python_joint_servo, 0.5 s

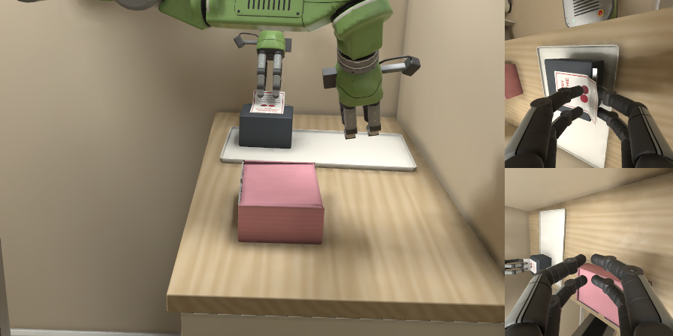R joints 17 35 41 15 74 -111 109, 675 -218 182, 17 58 -80, 7 -81 -58, 6, tips 18 -11 146, 18 11 146, -18 11 146, -18 -11 146. L joints 23 15 50 28 69 -131 -68, 550 302 105, -4 -41 -91, 8 91 -41, 15, tips 19 15 147, 18 -16 147, -18 -16 147, -18 18 146. Torso joints 789. Base. Camera 476 -1289 481, 2 94 -34, 100 -2 3
right.servo_j([0.294, 0.618, 0.717, 0.256, 1.283, -1.946, 1.910])
right.gripper.move(0.006)
right.move_thumb(0.018, -0.011, 0.146)
right.move_index(0.018, 0.011, 0.146)
right.move_middle(-0.018, 0.011, 0.146)
right.move_ring(-0.018, -0.011, 0.146)
left.servo_j([0.409, 0.265, 0.877, 0.483, 1.213, -2.287, -1.181])
left.gripper.move(0.015)
left.move_thumb(0.019, 0.015, 0.147)
left.move_index(0.018, -0.016, 0.147)
left.move_middle(-0.018, -0.016, 0.147)
left.move_ring(-0.018, 0.018, 0.146)
torso.move(0.789)
base.move(0.000, 0.000, 0.000)

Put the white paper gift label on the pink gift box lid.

right.move_middle(-0.018, 0.011, 0.147)
left.servo_j([0.409, 0.264, 0.888, 0.479, 1.219, -2.297, -1.172])
left.gripper.move(0.000)
left.move_thumb(0.019, 0.005, 0.147)
left.move_index(0.018, -0.007, 0.147)
left.move_middle(-0.018, -0.006, 0.147)
left.move_ring(-0.018, 0.010, 0.146)
